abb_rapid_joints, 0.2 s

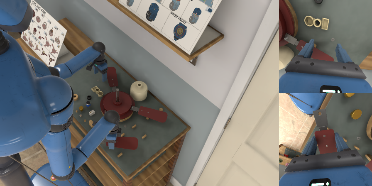R joints -12 -11 111 0 -99 57, 361 -158 870, 1 0 -100, 71 70 0, 59. L joints 3 24 72 0 -96 -3, 581 240 897, 0 0 -100, 0 100 0, 72. Torso joints 776. Base. Camera -131 -797 2284, 45 44 -78, 75 -66 6
T_ROB_R: MoveAbsJ [-11.8,-11.1,110.9,-0.2,-99.4,57.2], vmax, fine, tool0;
T_ROB_R: g_MoveTo 59.4;
T_ROB_L: MoveAbsJ [2.8,24.1,71.9,0.2,-96.1,-2.8], vmax, fine, tool0;
T_ROB_L: g_MoveTo 72.4;
Set_torso [775.5];
Set_base [0.0,0.0,0.0];

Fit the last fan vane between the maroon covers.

T_ROB_R: MoveAbsJ [-14.3,-10.2,111.6,0.1,-101.3,41.4], vmax, fine, tool0;
T_ROB_R: g_MoveTo 49.4;
